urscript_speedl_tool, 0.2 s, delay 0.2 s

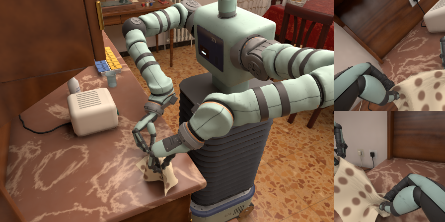R -56 552 535, 27 71 -65, -92 -2 -40, 0, tips 13 31 105, 16 42 105, 3 38 105. L -19 483 412, -15 99 8, 95 12 29, 0, tips 13 -30 105, 18 -42 105, 4 -42 105. Camera 584, 0 60 80, 100 0 0

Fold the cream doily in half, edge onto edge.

speedl(in_tool([0.003, -0.002, -0.027, 0.02, -0.10, -0.02]), a=5) # right
rq_move(254) # right
set_thumb([0.000, 0.000, 0.000]) # right
set_index([0.000, 0.000, 0.000]) # right
set_middle([0.000, 0.000, 0.000]) # right
speedl(in_tool([0.007, 0.002, -0.001, 0.00, 0.00, -0.02]), a=5) # left
rq_move(255) # left
set_thumb([0.000, 0.000, 0.000]) # left
set_index([0.000, 0.000, 0.000]) # left
set_middle([0.000, 0.000, 0.000]) # left
